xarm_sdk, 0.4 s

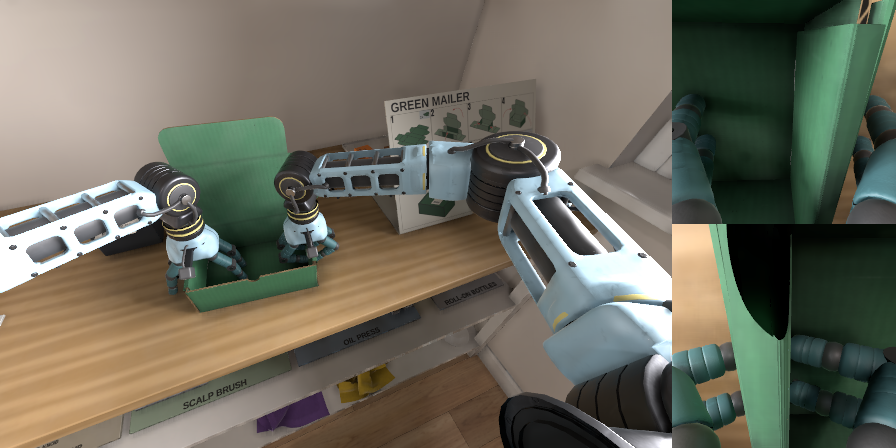R 510 -114 1, 1 -1 -100, 11 99 -1, 6, tips 19 -13 106, 19 10 104, -19 9 104, -19 -13 105. L 530 94 17, 1 4 -100, 11 99 4, 112, tips 19 66 131, 19 -67 131, -19 -66 131, -19 66 131. Base. Camera 123 -28 495, 66 -26 -70, -36 -93 0
right.set_servo_cartesian([510.2, -114.0, 1.2, -179.4, 0.5, 173.9])
right.set_gripper_position(48)
right.move_thumb(18.6, -13.0, 106.1)
right.move_index(18.6, 9.6, 104.1)
right.move_middle(-18.6, 9.5, 104.3)
right.move_ring(-18.6, -12.8, 105.2)
left.set_servo_cartesian([529.6, 94.2, 17.0, 177.6, 0.3, 173.9])
left.set_gripper_position(850)
left.move_thumb(18.6, 66.1, 131.0)
left.move_index(18.6, -67.2, 130.8)
left.move_middle(-18.6, -66.3, 131.1)
left.move_ring(-18.6, 65.6, 131.0)
base.move(0.0, 0.0, 0.0)

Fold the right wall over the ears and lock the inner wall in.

right.set_servo_cartesian([509.8, -115.4, -9.9, -180.1, 0.0, 174.1])
right.set_gripper_position(0)
right.move_thumb(18.5, -9.6, 104.4)
right.move_index(18.6, 6.4, 103.0)
right.move_middle(-18.6, 6.5, 103.2)
right.move_ring(-18.6, -6.5, 103.1)
left.set_servo_cartesian([530.5, 94.2, 16.7, 176.1, -0.3, 173.4])
left.set_gripper_position(773)
left.move_thumb(18.6, 66.2, 131.0)
left.move_index(18.6, -61.4, 132.7)
left.move_middle(-18.6, -61.4, 132.6)
left.move_ring(-18.6, 65.5, 131.3)
base.move(-0.1, 0.0, 0.0)
